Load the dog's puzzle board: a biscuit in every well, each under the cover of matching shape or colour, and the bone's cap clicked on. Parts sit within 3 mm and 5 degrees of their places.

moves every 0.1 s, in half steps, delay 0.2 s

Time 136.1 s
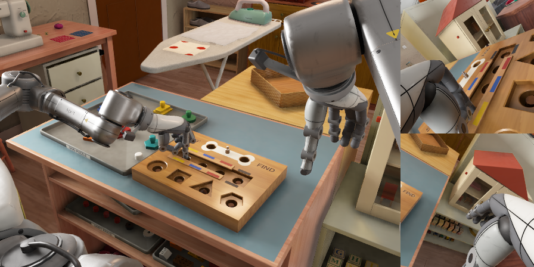C531 R552580372500600500571500570104t509490633i525612635m507613635r489613631e541559273 L492641460532594507408533480000t522453587i519451634m507453580r489457571e371607489

hold
Li499498500
hold
hold
Li499497501
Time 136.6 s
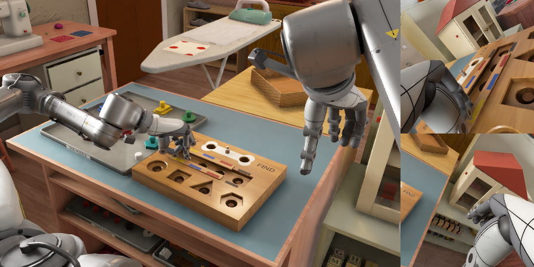C531 R552580372500600500571500570104t509490633i525612635m507613635r489613631e541559273 L492643460532594507408533480000t522452587i519449634m507453580r489457571e371608489

hold
hold
L498504504
L497504506
hold
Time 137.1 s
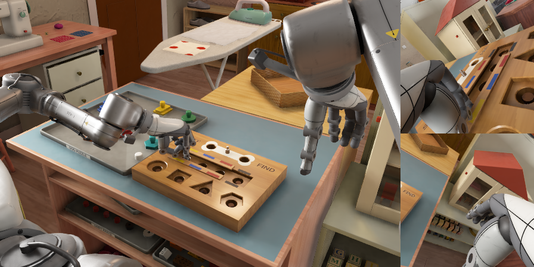C531 R552580372500600500571500570104t509490633i525612635m507613635r489613631e541559273 L492643460532594507408533480000t522452587i519448634m507453580r489457571e371608489

hold
L498498501
L498492501
L498480501
L501468502i500501500e503468505
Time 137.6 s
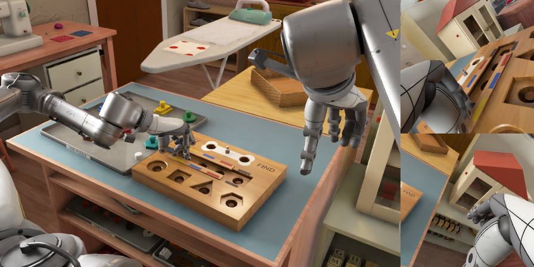C531 R552580372500600500571500570104t509490633i525612635m507613635r489613631e541559273 L492642461532594507408533479000t522452587i518448635m507453580r489457571e371607489

L515458510e519460505
L534456522e531460505
L560472539e550474503
L576494550e558488500
L567520546
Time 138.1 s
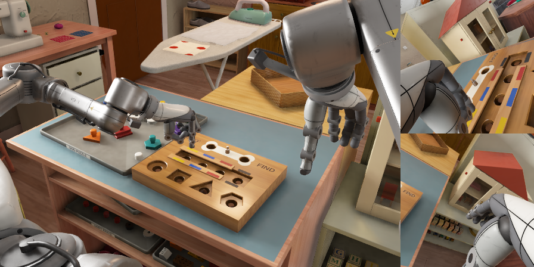C531 R552580372500600500571500570104t509490633i525612635m507613635r489613631e541558273 L497633465532594507408533480000t522452587i519449634m507453580r489457571e374601490

L547536533
L522540517
L505534504
L497526499
L498520497
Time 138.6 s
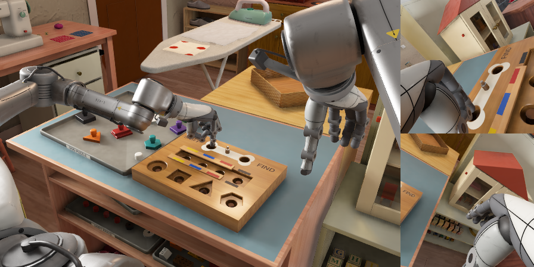C531 R552580372500600500571500570104t509490633i525612635m507613635r489613631e541558272 L511639474532595507408533480000t522452587i519449634m507453580r489457571e385603489

L499514498
L499508498
hold
L497504499
hold
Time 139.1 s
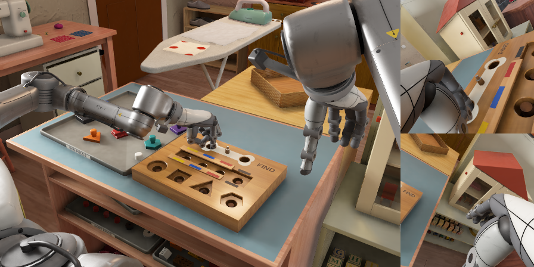C531 R552580372500600500571500570104t509490633i525612635m507613635r489613631e541558272 L511642473532594507408533480000t522452587i519449634m507453580r489457571e385607489

hold
L496504505
L494504506
L494504506
Li500501500
L498500501
L497494499
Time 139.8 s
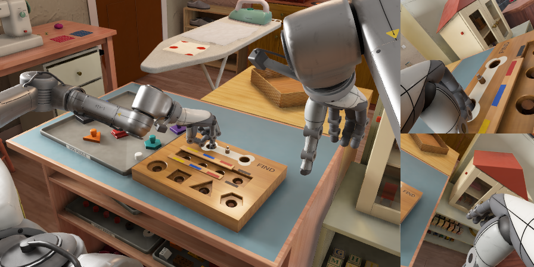C531 R552580372500600500571500570104t509490633i525612635m507613635r489613631e541558272 L510642474533594507408533480000t522452587i519448635m507453580r489457571e384607489

L497488499
L497482499i500499500
L497472499
L499462498
L499452498499502505500
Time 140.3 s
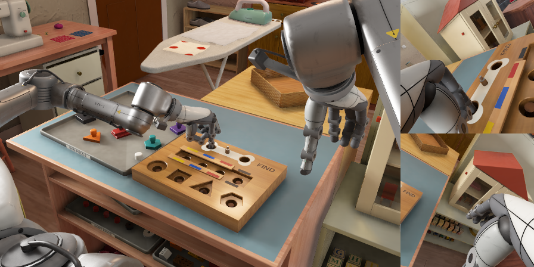C531 R552580372500600500571500570104t509490633i525612635m507613635r489613631e541558272 L510640474532594507408533480000t522452587i519450634m507453580r489457571e384605489

L500444500499504514500e518420503
L503440501497506523500e530398499
L504440502497508530500e542394492
L504438502497508534500e549402485
L503438501495510535500
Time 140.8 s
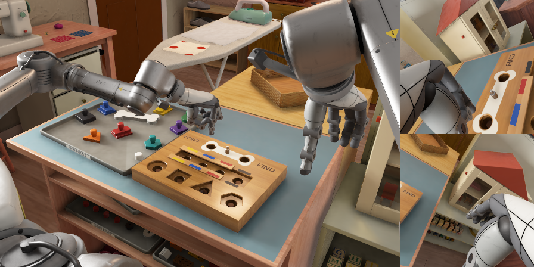C531 R552580372500600500571500570104t509490633i525612635m507613635r489613631e541559273 L511627474524597505405524482000t522453587i519451634m507453580r489457571e388589490

L501440502495510535500
L502442503494508534500
L501448506494508534500
L502456511494508534500
L500474516496508528500
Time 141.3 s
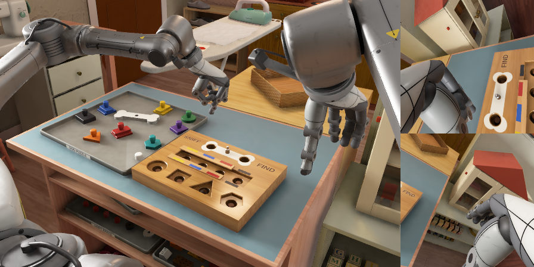C531 R552580372500600500571500570104t509490633i525612635m507613635r489613631e541559273 L511611475492600500401492489000t522453587i519451634m507453580r489457571e401568484

L497492518498506520500
L494500513
L494502506502500503500
hold
hold
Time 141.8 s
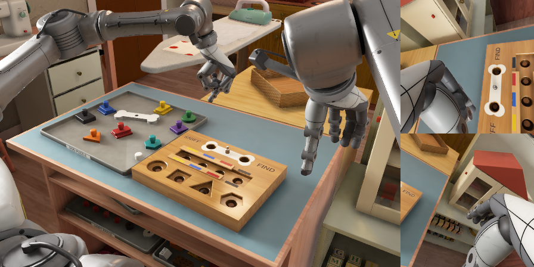C531 R552580372500600500571500570104t509490633i525612635m507613635r489613631e541559273 L510605479471596497404471496000t522453587i519451634m507453580r489457571e413562479

L488508491501496490500
L477518481502494480500
L462532471504492472500
L453544463506492466500e405524533
L445560454504490463500
